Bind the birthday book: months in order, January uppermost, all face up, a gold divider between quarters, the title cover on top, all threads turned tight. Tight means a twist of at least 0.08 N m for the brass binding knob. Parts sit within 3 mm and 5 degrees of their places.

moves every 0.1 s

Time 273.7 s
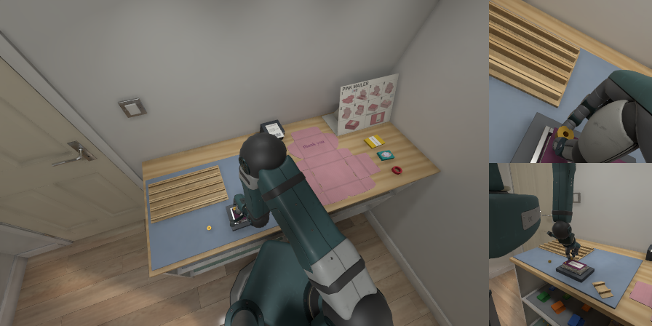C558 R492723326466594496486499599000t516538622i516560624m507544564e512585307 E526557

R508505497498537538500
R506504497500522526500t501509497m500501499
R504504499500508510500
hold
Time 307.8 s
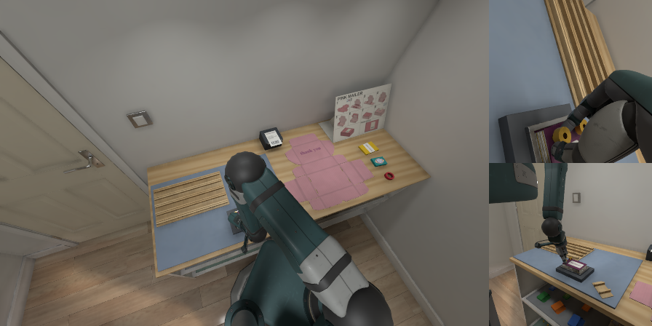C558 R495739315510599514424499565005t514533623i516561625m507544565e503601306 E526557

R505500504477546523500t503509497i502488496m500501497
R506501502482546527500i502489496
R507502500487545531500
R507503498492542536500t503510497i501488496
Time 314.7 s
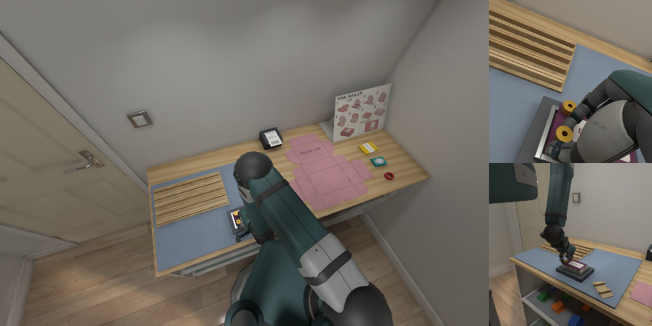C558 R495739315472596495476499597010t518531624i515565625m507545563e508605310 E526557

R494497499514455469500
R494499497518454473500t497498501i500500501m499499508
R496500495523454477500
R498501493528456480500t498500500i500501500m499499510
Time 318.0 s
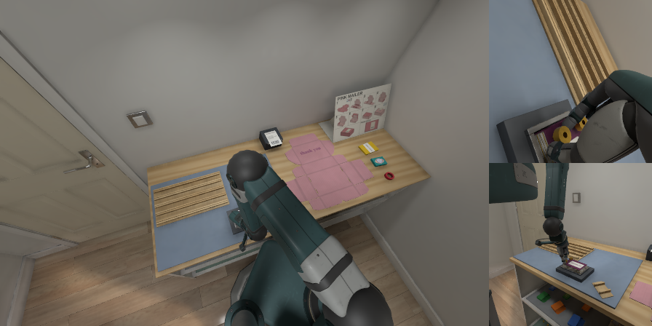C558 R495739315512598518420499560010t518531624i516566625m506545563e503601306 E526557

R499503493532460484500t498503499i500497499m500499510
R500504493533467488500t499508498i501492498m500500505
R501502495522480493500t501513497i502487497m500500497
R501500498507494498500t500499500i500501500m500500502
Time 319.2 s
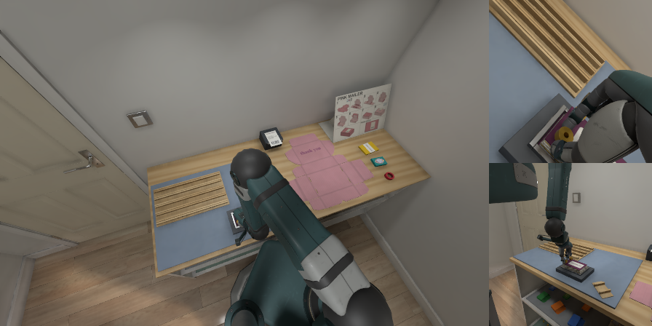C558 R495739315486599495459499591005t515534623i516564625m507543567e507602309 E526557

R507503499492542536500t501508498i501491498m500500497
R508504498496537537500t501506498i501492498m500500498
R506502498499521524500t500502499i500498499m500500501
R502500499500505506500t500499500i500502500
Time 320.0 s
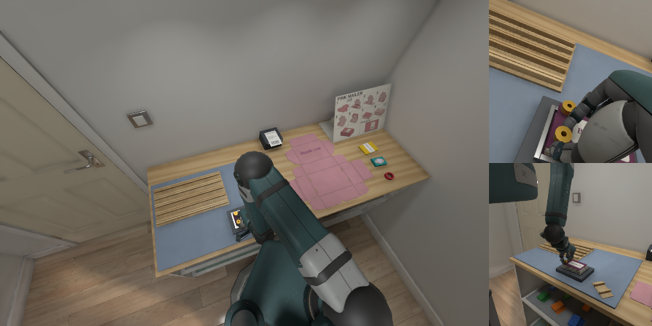C558 R496739315472596494477499597008t516532623i516566625m507543566e508605310 E526557

R494498499514455469500i500499500
R495499497518454473500t499496501i499500500m500499507
R496500495523454477500i499500501
R497502493528456480500t500501501i500497501m499501507
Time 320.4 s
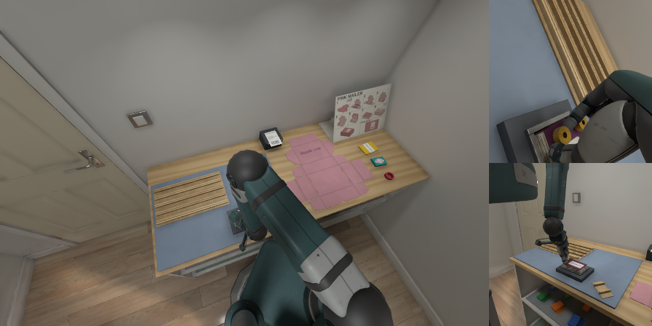C558 R495739315512598518420499559010t515530624i515566625m507542571e503600306 E526557

R499503493532460484500i500496500
R500503493533467488500t500504500
R501502495522480493500t500508498i501492497m500500498
R501501498507494498500t501511497i502489497m500500497
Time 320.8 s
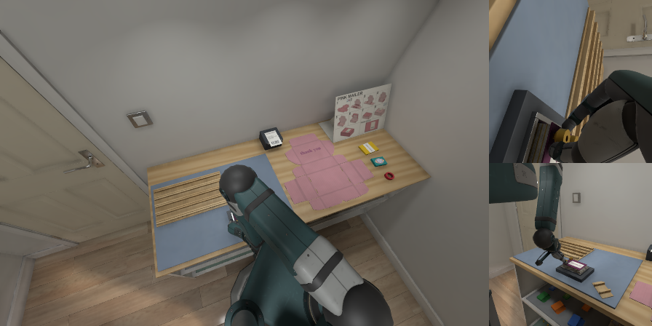C558 R495739315510578562401500515007t515532624i515563625m506544574e499613304 E526557

R500499503489510503500t501510497i502491497
R500498505475523508500t501512496i502489496m500500497
R500497506469533513500i501488496m500500497
R501498506468540516500t501512496m500500497
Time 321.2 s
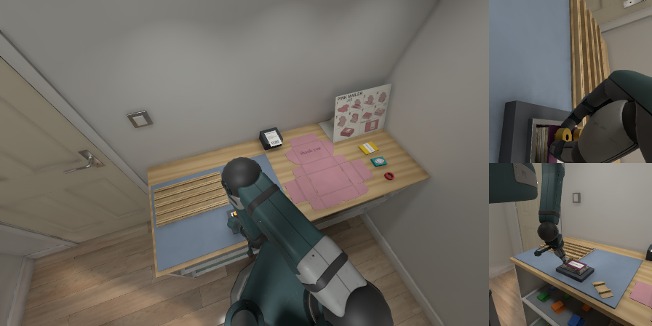C558 R495739315514593533410498544005t516534624i516563625m506544570e502603305 E526557

R503499506472544520500t501512496i502486496m500500497
R505499505477546524500t501513496m500500497
R506500503482546528500m500500497
R507502501487545531500m500500497
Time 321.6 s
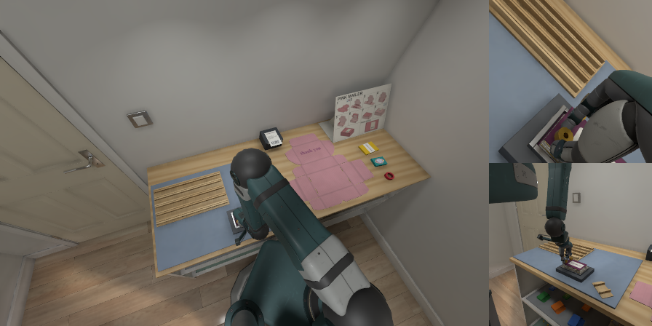C558 R495739315487599495459499591005t516534624i516563625m506544566e507601309 E526557

R507503498492542536500t501512496i501487496m500500497
R508504497496537537500t501511496i501488496m500501498
R507503498499522524500t501510497i501489496m500501498
R504501499500507509500t501509498i501490497
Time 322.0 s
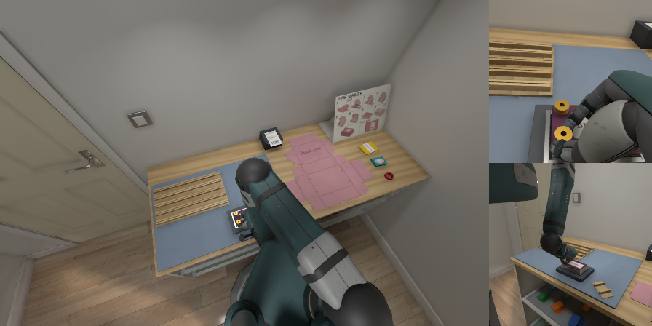C558 R496739315442582505509501600005t516534624i516562625m506545563e509616311 E526557

R502500499501501502500t501509497
Rt501512496i502488496
R501500499t500511496
Rt500508498i501491498
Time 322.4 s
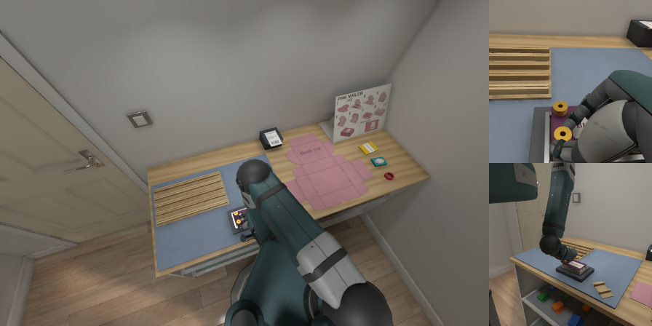C558 R496739315441580506510500599005t516534624i516562625m506545563e509617312 E526557

R501500499500499499500t500503499i500497499
R500499499500497496500t500499500i500501500
R498498500500487485500t500497500i500503500
R496496501501475473500t500497500i500503500
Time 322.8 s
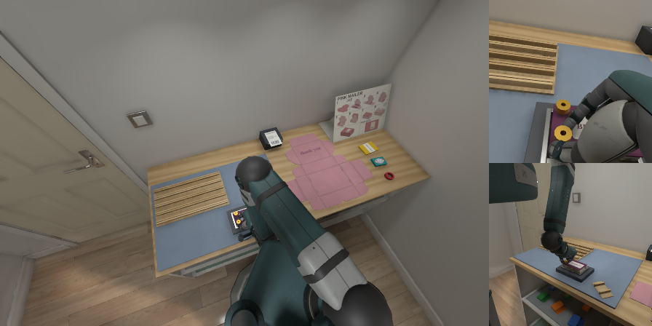C558 R496739315454589499497499600009t516532624i515565625m506545563e509613311 E526557

R494496501505465467500
R493497500509458467500
R494498499514455470500t500498500i500499500m500499502
R495499497518454473500t500499500i500498500
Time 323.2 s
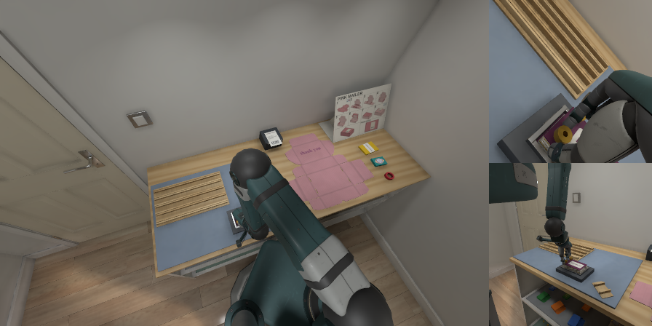C558 R495739315502600503438499578011t516530624i515566625m506544563e506600308 E526557

R496500496523454477500m500499504
R497501494528456480500t499503500i500496500m500499511
R499503493532460484500i500497499m500500509
R501504493533467488500t500507498i501492498m500500504
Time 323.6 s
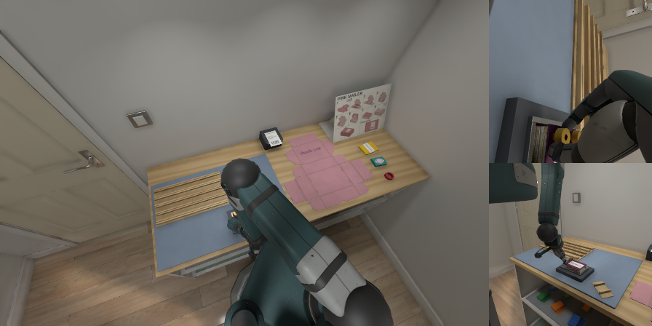C558 R495739315513585551403499526008t516531624i515564625m506543573e500606305 E526557

R501502495523480493500t501511497i502488496m500500497
R500500498507494498500t501513496i502487496m500500497
R500499502488510503500i502487496m500500497
R500498505475523508500m500500497
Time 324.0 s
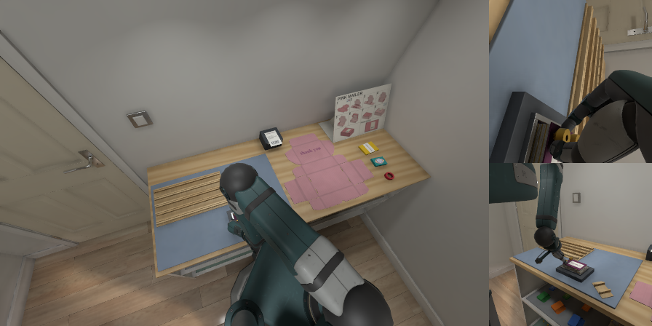C558 R495739315513585551403499525005t516533623i516562625m506543569e499610304 E526557

R500497506469533513500t501512496m500500497
R501498506469540516500m500500497
R503499506472544520500m500500497
R505499504477546524500
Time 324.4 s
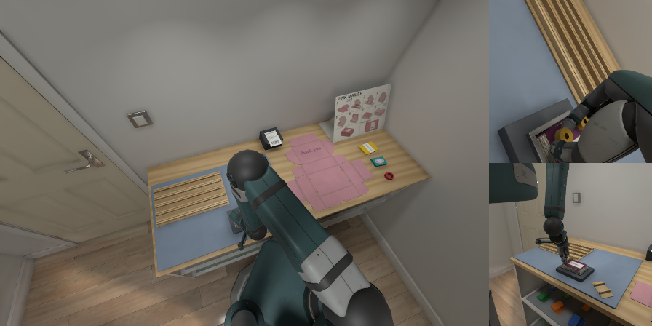C558 R495739315503600503436499577004t516534623i516562625m506543565e505600307 E526557

R506500502482546528500
R508502501487545531500m500501498
R508503499492542536500
R508504497496537537500
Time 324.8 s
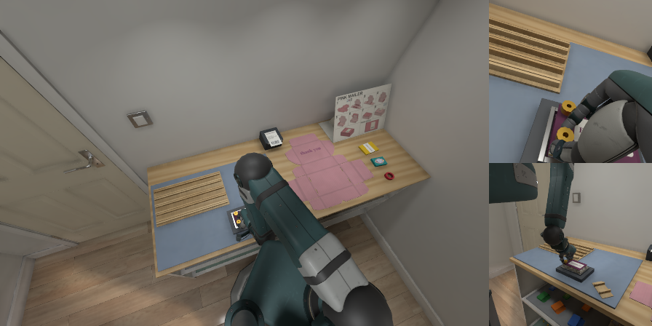C558 R495739315453588499497499600005t516534623i516562625m506544563e508608311 E526557

R507503497499522525500
hold
hold
hold
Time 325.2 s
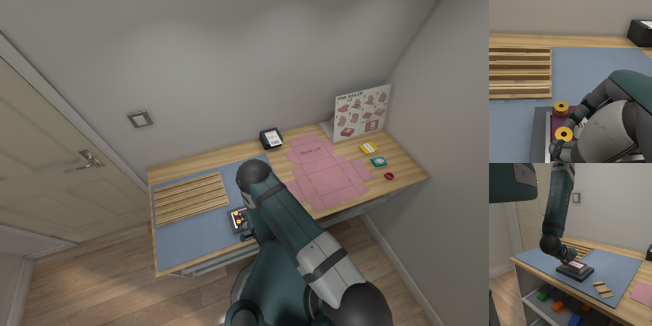C558 R496739315441581506510501599005t517533623i516562625m506544563e509617312 E526557

Rt500506498i501493498
R501500499500497497500t499500500i500500501
R499498500500487485500t500498500i500502500
R496497501501475472500
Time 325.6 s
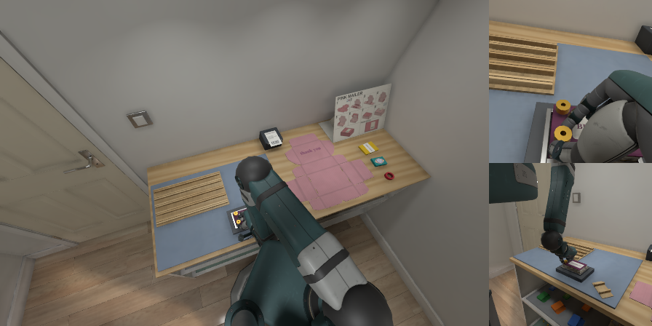C558 R496739315454589499497500600008t517532623i516565625m506544563e509613311 E526557

R494496501505465467500
R494497500509458467500
R494498499514455470500
R495499497518454473500t498496501i499500500m500499508
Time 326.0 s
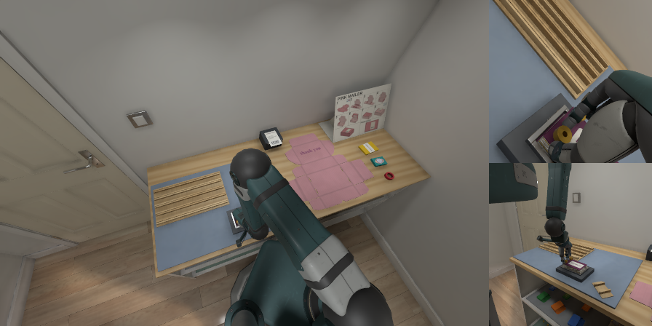C558 R495739316502600503438499578009t517531623i516565625m506544563e506600308 E526557

R496500495523454477500
R497501493528456480500t498501501i499497501m500500510
R499503493532460484500i500496500
R500504493533467488500t500502500i500498500
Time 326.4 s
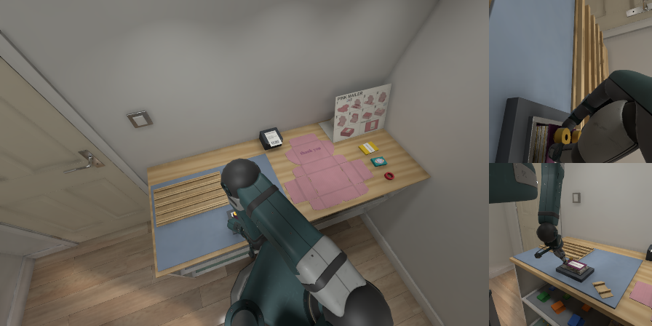C558 R495739315513585551403499526008t515531624i515564626m507544574e500606305 E526557

R501502495523480493500t500505499i501495499m500500501
R501500498507494498500t501509497i502491497m500500497
R500499502489510503500t501511497i502489497
R499498505475523508500t501508498i501492498m500500497
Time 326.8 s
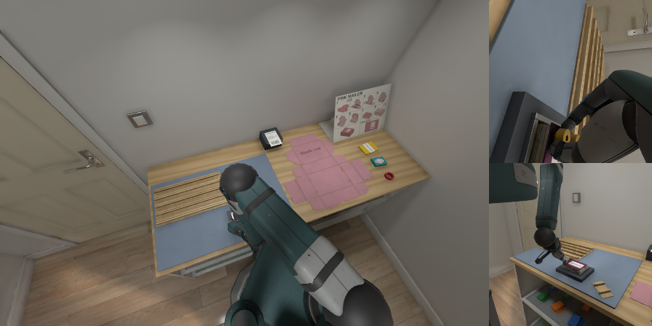C558 R495739315512585552403499525005t515533624i516562625m507544571e499611304 E526557

R500497506469533513500t501509498i501490497m500500497
R502498507468541516500t501511497i501488497m500500497
R503499506472545520500t501511497i502487496m500500497
R505500505477546524500i502488496m500500497
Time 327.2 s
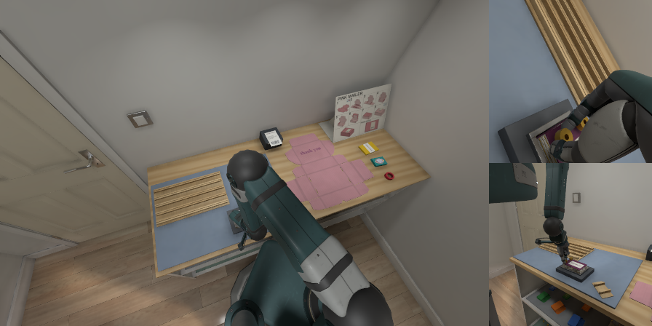C558 R495739315503600504436499577005t516534624i516562625m507544568e505600307 E526557

R507501503482546528500t500509498i501490497m500500497
R508502501486546531500t500507498i500492497m500500497
R508504498491543536500t500506498i500493498m500500497
R509505497496537537500t500504499i501495499
